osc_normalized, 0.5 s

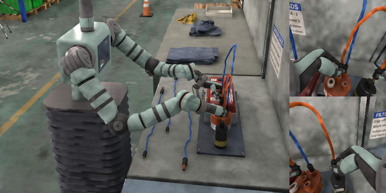R 639 -142 987, 34 72 -61, 91 -42 0, 4, tips 16 27 104, 14 50 106, 6 38 52. L 639 -21 988, 33 -72 -61, -91 -42 0, 3, tips 14 -29 105, 14 -51 105, 6 -38 53. Base. Camera 576 -1479 1729, -18 88 -45, 98 18 -4

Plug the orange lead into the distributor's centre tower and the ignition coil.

[0.026, -0.012, -0.027, 0.000, 0.000, 0.000, 1.00, 0.000, 0.000, 0.000, 0.000, 0.000, 0.000, 0.000, 0.000, 0.000, 0.018, 0.001, -0.033, 0.000, 0.000, 0.000, 1.00, 0.000, 0.000, 0.000, 0.000, 0.000, 0.000, 0.000, 0.000, 0.000, 0.000, 0.000, 0.000]
